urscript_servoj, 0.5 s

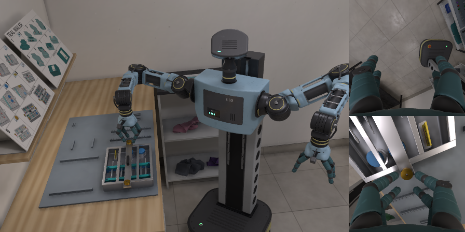R joints 47 96 -39 126 98 -94 107, 349 -372 71, 0 1 -100, 26 -97 -1, 31, tips 18 -24 131, 19 24 131, -19 22 131, -19 -22 131. L joints 50 134 -48 132 117 -80 96, 252 440 110, 0 0 -100, 0 -100 0, 112, tips 19 66 131, 19 -66 131, -19 -66 131, -19 66 131. Torso joints 606. Base. Camera 1334 570 980, -71 -49 -51, -53 84 -6
servoj([0.8216, 1.6739, -0.6886, 2.1980, 1.7134, -1.6370, 1.8735]) # right
rq_move(184) # right
set_thumb([0.018, -0.024, 0.131]) # right
set_index([0.019, 0.024, 0.131]) # right
set_middle([-0.019, 0.022, 0.131]) # right
set_ring([-0.019, -0.022, 0.131]) # right
servoj([0.8676, 2.3399, -0.8313, 2.3106, 2.0433, -1.3930, 1.6787]) # left
rq_move(0) # left
set_thumb([0.019, 0.066, 0.131]) # left
set_index([0.019, -0.066, 0.131]) # left
set_middle([-0.019, -0.066, 0.131]) # left
set_ring([-0.019, 0.066, 0.131]) # left
set_torso([0.606])
set_base([0.000, 0.000, 0.0000])

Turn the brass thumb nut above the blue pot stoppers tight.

servoj([0.9685, 1.3713, -0.5545, 2.0686, 1.6830, -1.9928, 1.9764]) # right
rq_move(153) # right
set_thumb([0.018, -0.030, 0.131]) # right
set_index([0.019, 0.030, 0.131]) # right
set_middle([-0.019, 0.030, 0.131]) # right
set_ring([-0.019, -0.030, 0.131]) # right
set_base([0.000, 0.000, 0.0001])
